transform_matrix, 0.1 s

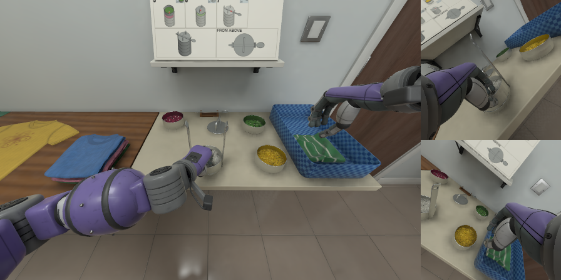R 471 -271 1031, 14 1 -99, 98 10 14, 21, tips 15 29 124, 21 65 125, 4 65 125, -13 66 122. L 485 15 856, 37 -11 -92, -86 34 -39, 19, tips 15 -30 124, 21 -64 125, 4 -63 125, -12 -65 122. Base. Head 0 42. Camera 191 0 1243, 74 0 -67, 0 -100 0
right matrix: -0.098 0.985 0.144 0.471 0.995 0.098 0.011 -0.271 -0.003 0.145 -0.989 1.031; gripper: 0.021; thumb: 0.015 0.029 0.124; index: 0.021 0.065 0.125; middle: 0.004 0.065 0.125; ring: -0.013 0.066 0.122
left matrix: -0.353 -0.858 0.372 0.485 -0.935 0.337 -0.109 0.015 -0.032 -0.387 -0.922 0.856; gripper: 0.019; thumb: 0.015 -0.030 0.124; index: 0.021 -0.064 0.125; middle: 0.004 -0.063 0.125; ring: -0.012 -0.065 0.122
base: 0.000 0.000 0.000
head: 0.002 0.734

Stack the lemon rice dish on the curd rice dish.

right matrix: -0.159 0.970 0.186 0.477 0.987 0.154 0.038 -0.262 0.008 0.190 -0.982 0.991; gripper: 0.014; thumb: 0.016 0.037 0.122; index: 0.021 0.060 0.124; middle: 0.004 0.062 0.124; ring: -0.013 0.066 0.121
left matrix: -0.345 -0.868 0.357 0.478 -0.938 0.329 -0.106 0.006 -0.026 -0.372 -0.928 0.897; gripper: 0.024; thumb: 0.015 -0.027 0.124; index: 0.021 -0.067 0.125; middle: 0.004 -0.066 0.125; ring: -0.012 -0.066 0.122
